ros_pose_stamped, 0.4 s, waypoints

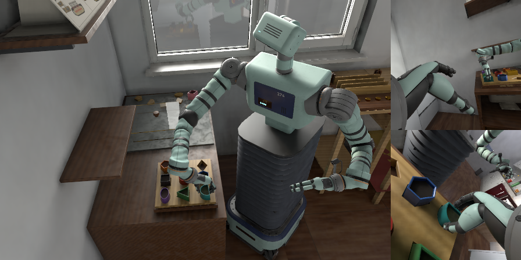R 493 -67 59, 0 0 -100, -70 71 0, 33, tips 14 16 105, 21 60 105, 6 61 106. L 309 249 163, 27 -74 -62, -84 14 -53, 81, tips 13 10 103, 18 -89 104, 3 -90 105. Base. Camera 1035 449 1005, -55 -55 -63, -68 73 -6
right_pose: {position: {x: 0.4926, y: -0.0666, z: 0.0589}, orientation: {x: 0.378, y: -0.926, z: -0.002, w: 0.001}}
right_gripper: {position: 0.0327}
right_thumb: {thumb_x: 0.0140, thumb_y: 0.0156, thumb_z: 0.1048}
right_index: {index_x: 0.0208, index_y: 0.0604, index_z: 0.1055}
right_middle: {middle_x: 0.0060, middle_y: 0.0613, middle_z: 0.1059}
left_pose: {position: {x: 0.3088, y: 0.2488, z: 0.1630}, orientation: {x: 0.501, y: -0.746, z: 0.425, w: 0.106}}
left_gripper: {position: 0.0806}
left_thumb: {thumb_x: 0.0128, thumb_y: 0.0103, thumb_z: 0.1033}
left_index: {index_x: 0.0178, index_y: -0.0890, index_z: 0.1043}
left_middle: {middle_x: 0.0034, middle_y: -0.0895, middle_z: 0.1052}
base: {forward: 0.0000, left: 0.0000, turn_left: 0.000}

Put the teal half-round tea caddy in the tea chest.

right_pose: {position: {x: 0.4927, y: -0.0667, z: 0.0568}, orientation: {x: 0.378, y: -0.926, z: -0.002, w: 0.000}}
right_gripper: {position: 0.0396}
right_thumb: {thumb_x: 0.0140, thumb_y: 0.0114, thumb_z: 0.1049}
right_index: {index_x: 0.0203, index_y: 0.0633, index_z: 0.1053}
right_middle: {middle_x: 0.0060, middle_y: 0.0642, middle_z: 0.1058}
left_pose: {position: {x: 0.3086, y: 0.2488, z: 0.1631}, orientation: {x: 0.501, y: -0.747, z: 0.425, w: 0.106}}
base: {forward: 0.0001, left: 0.0001, turn_left: 0.000}
